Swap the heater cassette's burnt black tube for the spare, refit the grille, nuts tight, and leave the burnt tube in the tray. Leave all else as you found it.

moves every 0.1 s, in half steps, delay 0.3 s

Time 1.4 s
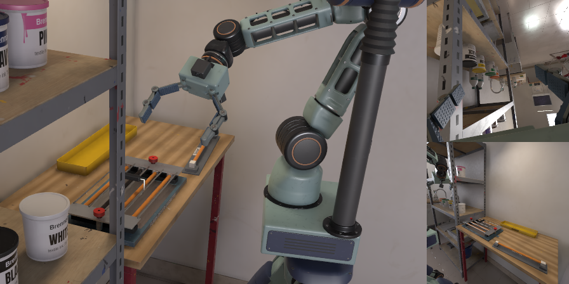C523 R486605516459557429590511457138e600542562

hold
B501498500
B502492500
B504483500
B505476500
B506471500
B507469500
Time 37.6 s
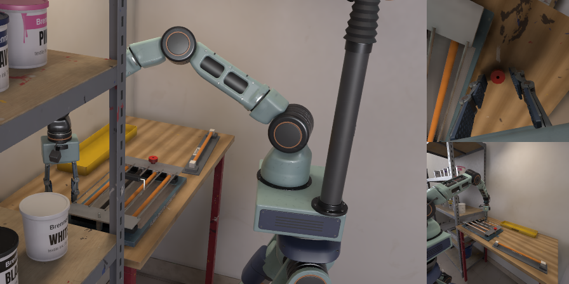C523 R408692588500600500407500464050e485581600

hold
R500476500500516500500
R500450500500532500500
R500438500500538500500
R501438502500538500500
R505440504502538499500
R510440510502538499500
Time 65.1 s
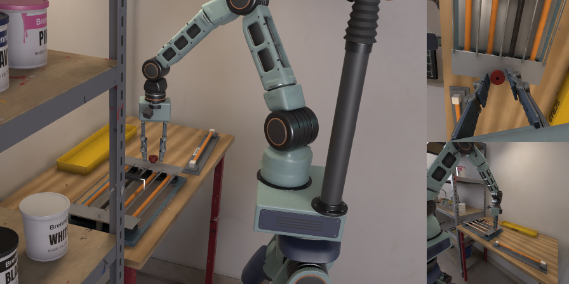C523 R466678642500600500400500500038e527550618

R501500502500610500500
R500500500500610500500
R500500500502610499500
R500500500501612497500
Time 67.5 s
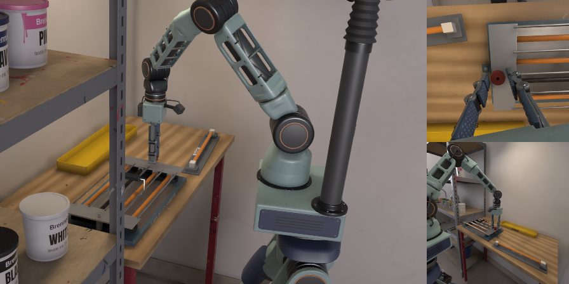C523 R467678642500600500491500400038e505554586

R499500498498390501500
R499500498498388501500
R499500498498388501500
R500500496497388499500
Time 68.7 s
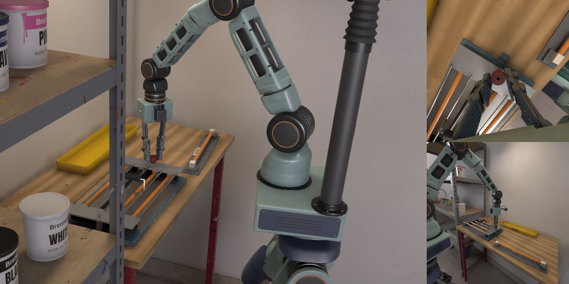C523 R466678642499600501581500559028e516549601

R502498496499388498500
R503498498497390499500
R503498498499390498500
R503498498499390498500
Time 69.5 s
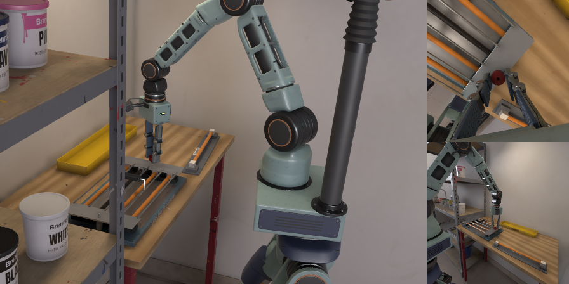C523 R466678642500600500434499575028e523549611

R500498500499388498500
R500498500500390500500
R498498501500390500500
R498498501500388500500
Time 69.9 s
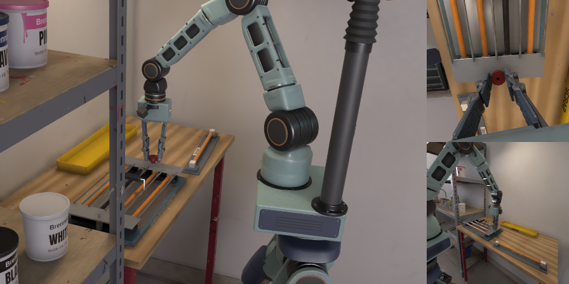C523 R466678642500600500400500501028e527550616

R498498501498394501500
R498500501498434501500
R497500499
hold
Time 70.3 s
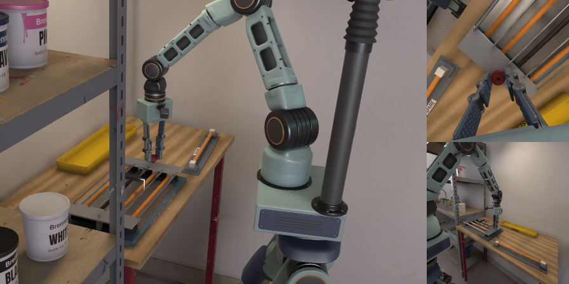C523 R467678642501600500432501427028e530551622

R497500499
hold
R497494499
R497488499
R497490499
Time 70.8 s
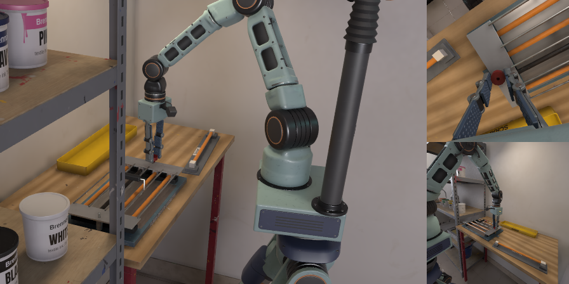C523 R467678642501600500447500415028e532552625

hold
hold
R495480499501510502500
R485462495501520502500
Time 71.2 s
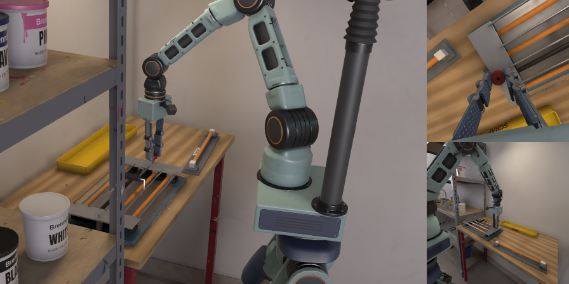C523 R467676642501600500447500415028e532552624

R457466481500524500500
R424484468499524498500
R404498461499524498500
R401502460500524500500
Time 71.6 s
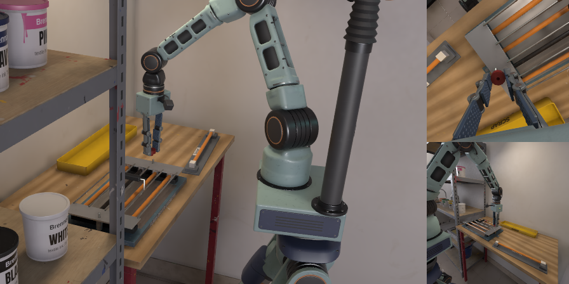C523 R464671641500600500439500420028e533550622

R400500458501524502500
R400502458501524502500
R400510458501524502500
R406522462501524502500
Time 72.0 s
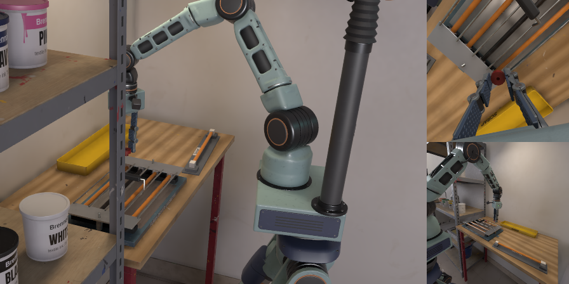C523 R444670633501600499426500433028e520556621

R428550472501524502500
R455576482501524502500
R479580491499522503500
R494568497499520503500
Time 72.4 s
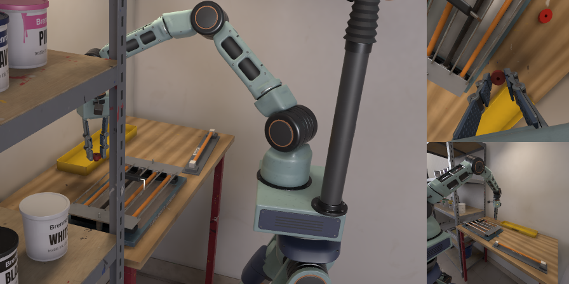C523 R423673625501600500415501447028e504566618

R501548502501514502500
R503530501501506502500
R502514499
hold
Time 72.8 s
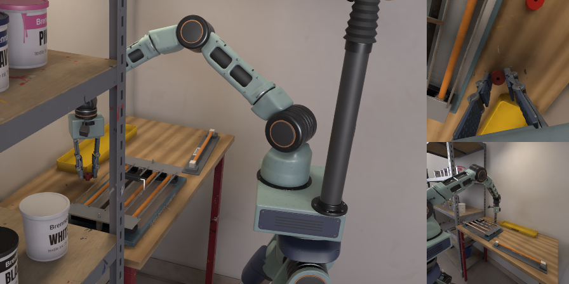C523 R419689623501600499408500461028e495576617

hold
hold
R501498502500500500521
hold
R500500500
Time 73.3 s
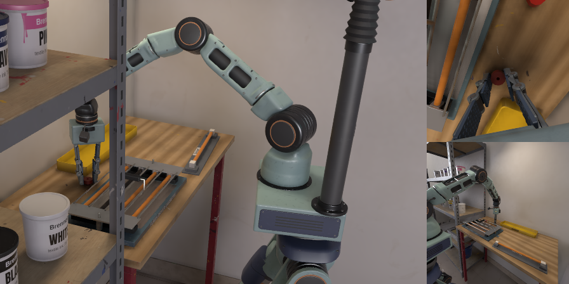C523 R419692623500600500407500462028e494578617

hold
hold
hold
hold
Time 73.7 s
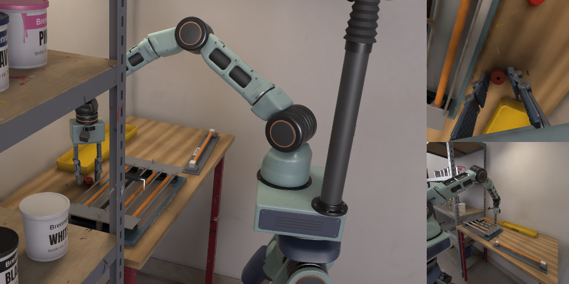C523 R419692623500600500407500462049e494577617

hold
R500474500
R500450500500504500500
R500448500501514502500
R500460500501524502500
R500464500500532504500
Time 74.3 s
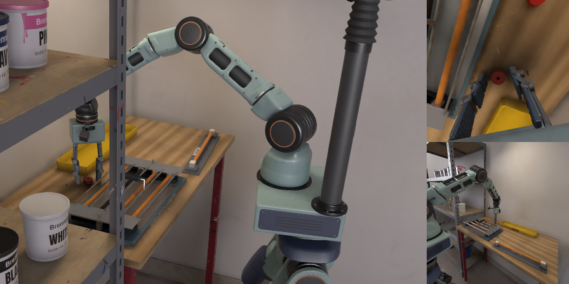C523 R419690623500600500407500462050e494576617

R500464500501536506500
R500464500501538506500
R502466499500538504500
R507466496499538505500
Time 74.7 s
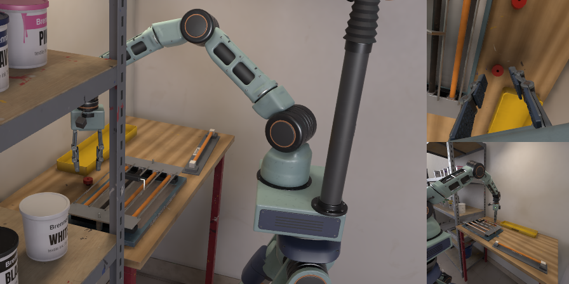C523 R419680623498600501402498478050e498570615

R514468492499536505496
R518474487499536505500
R523478484499536505500
R527482482499538505500
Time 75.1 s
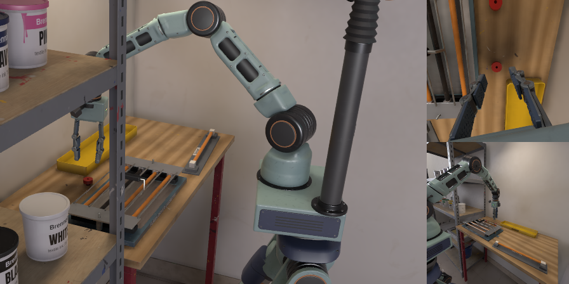C523 R419672623494600502400493507050e502564611

R529486483497538506500
R528490481496536505500
R528492481496536505500
R528494481497536506500
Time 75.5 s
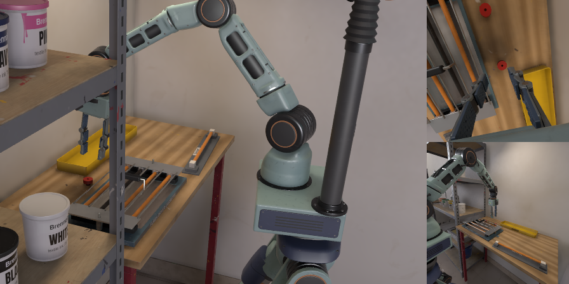C523 R424667620489599503407489534046e508557606

R531494482497536506500
R530494480496536505500
R528496481496536505500
R530496480494536506500
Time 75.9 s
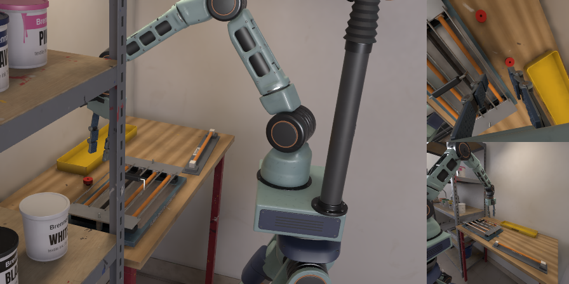C523 R430666616485599504420486559046e514550601

R531494482495538507500
R531494482495536507500
R530496480494536506500
R530496480492536507500
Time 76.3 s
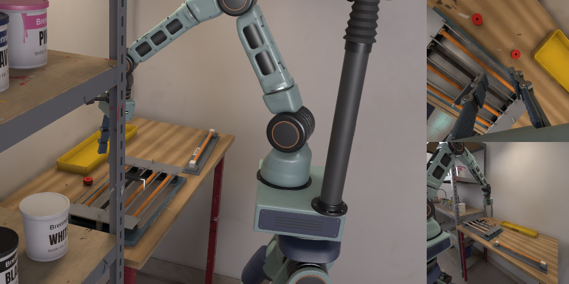C523 R437665611482598505441485579046e520546595

R528496481492536507500
R530494480492536507500
R528494481492536507500
R530496480492536507500
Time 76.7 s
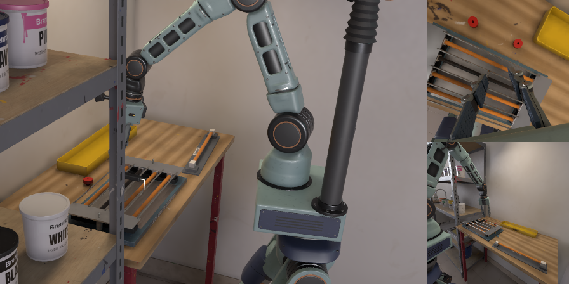C523 R443663607477597507466486593046e527542590

R530496480492534507500
R530494480491534508500
R531494482491536508500
R528496484491536508500
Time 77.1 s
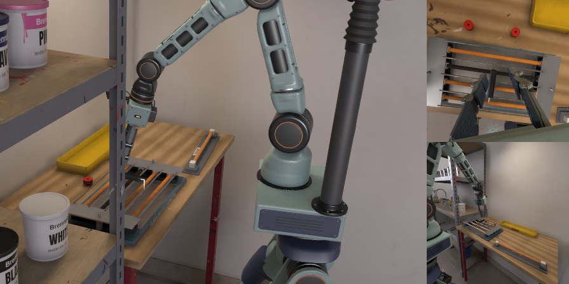C523 R450662603474596508493490599046e534539586

R525496483492534507500
R516498491495520503500
R505500497
hold
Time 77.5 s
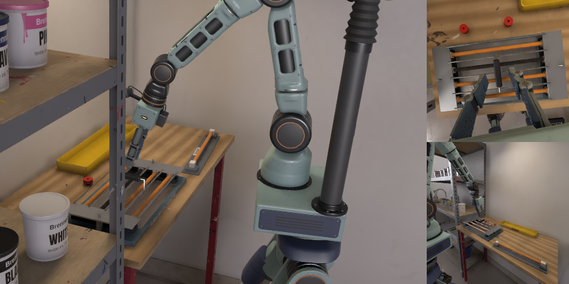C523 R456661599470595509521497598046e542537583

hold
R494524501500500500500
R487548505
R484552505
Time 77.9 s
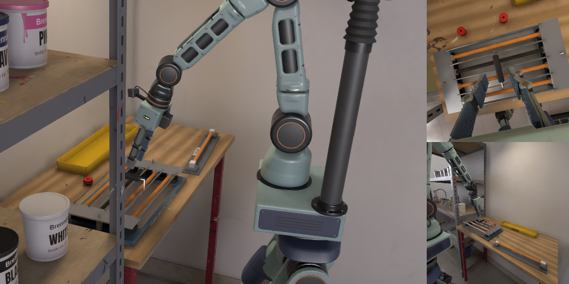C523 R458661597469595509529500596046e544536582

R486542504
R490536503
R493530504
R497518502
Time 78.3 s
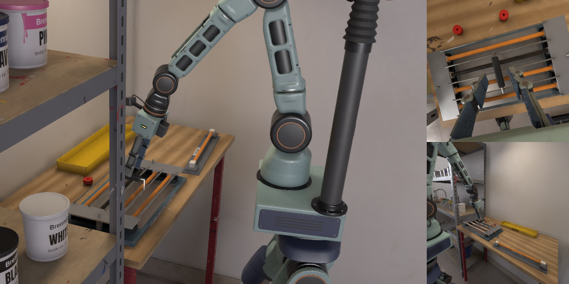C523 R456669598469595510529500596046e536538583

hold
R500500500
R500498500500502500460
R500500500500502500460
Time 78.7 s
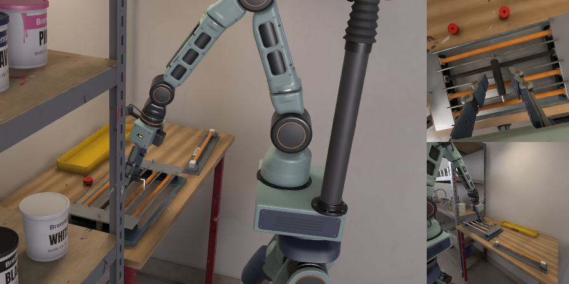C523 R454675599469595510529500596046e530540584

R499500498500500500460
R500500500500500500465
hold
hold
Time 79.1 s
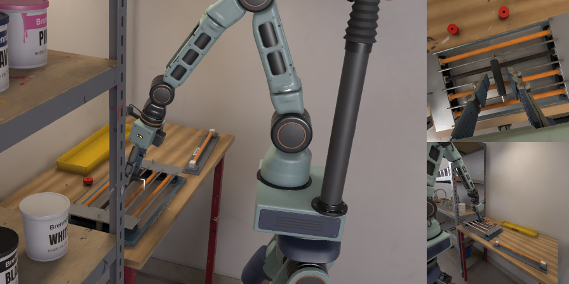C523 R454675599469595510530500595034e530540584

hold
hold
hold
hold
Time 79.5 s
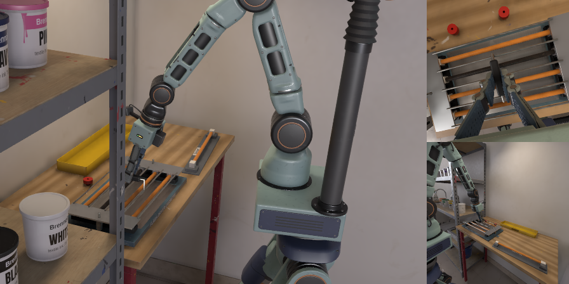C523 R454675599469595510530500595015e529540584

R500482500
R500464500
R500454500
R500458500
R498474501
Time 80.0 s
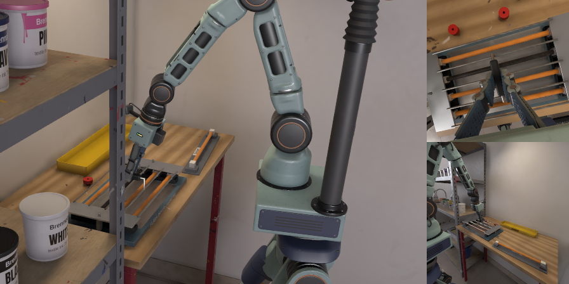C523 R454673599469595510530500595015e531540584

hold
R500498500
hold
R502498503
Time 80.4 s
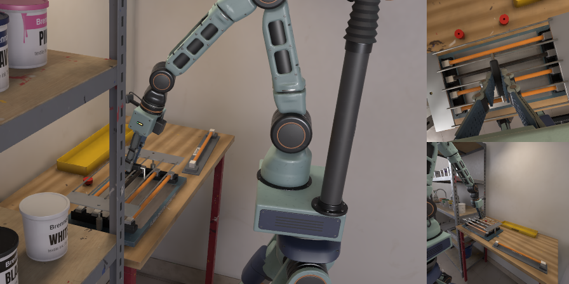C523 R454666599469595510530500595015e537538583

R504500530
R507498561
R510498586
R512498601
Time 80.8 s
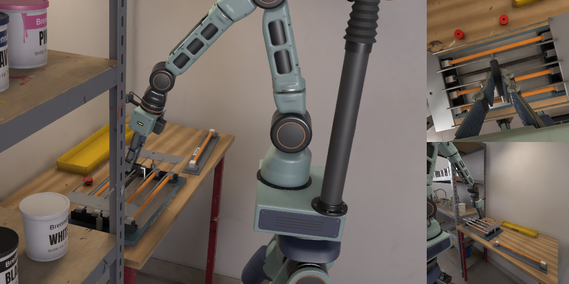C523 R454666600469595510530500595015e537538583

R513500610
R512498613
R513498610
R513498610
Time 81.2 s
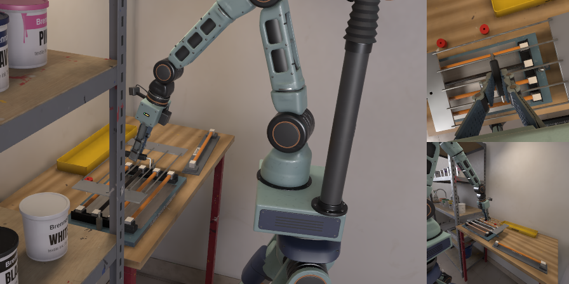C523 R457666619469595509530501595015e537538589

R514500609
R514498612
R513498610
R512498609
